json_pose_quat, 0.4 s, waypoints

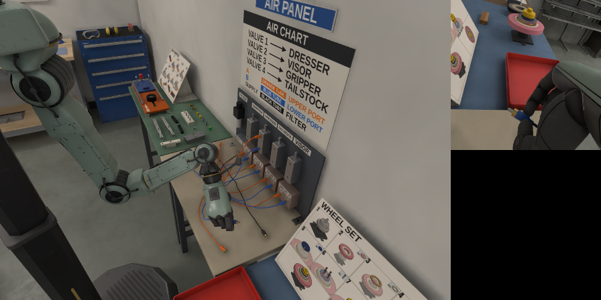R 346 -420 120, 19 -23 -96, -76 -64 0, 0, tips 22 41 128, 25 68 131, 8 53 78, -14 51 70. Base. Camera -123 -789 889, 61 52 -60, 65 -76 1
{"arm": {"position": [0.346, -0.420, 0.120], "rotation": [0.064, 0.897, -0.417, 0.135], "gripper": 0.000, "thumb": [0.022, 0.041, 0.128], "index": [0.025, 0.068, 0.131], "middle": [0.008, 0.053, 0.078], "ring": [-0.014, 0.051, 0.070]}, "base": [0.000, 0.000, 0.000]}

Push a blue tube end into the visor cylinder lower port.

{"arm": {"position": [0.415, -0.419, 0.157], "rotation": [0.047, 0.934, -0.323, 0.143], "thumb": [0.023, 0.046, 0.126], "index": [0.025, 0.065, 0.129]}}
